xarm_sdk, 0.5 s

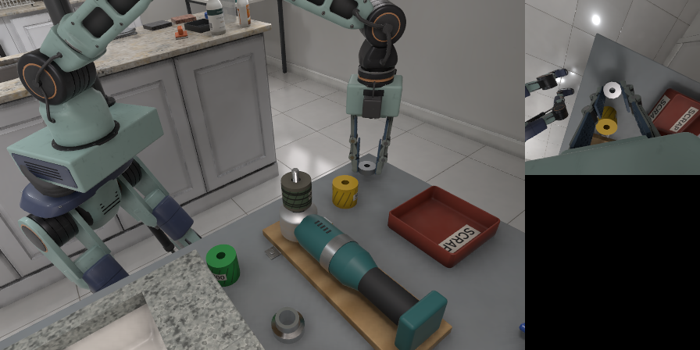R 627 198 47, -1 0 -100, 99 14 -1, 34. Base. Camera 742 -441 476, -42 71 -57, 89 44 -11
arm.set_servo_cartesian([627.4, 198.4, 47.2, -179.3, 0.0, 97.9])
arm.set_gripper_position(211)
base.move(0.0, 0.0, 0.0)

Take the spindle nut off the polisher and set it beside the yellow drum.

arm.set_servo_cartesian([627.6, 197.3, 24.9, -179.5, -0.3, 98.0])
arm.set_gripper_position(2)
base.move(-0.1, -0.1, 0.0)
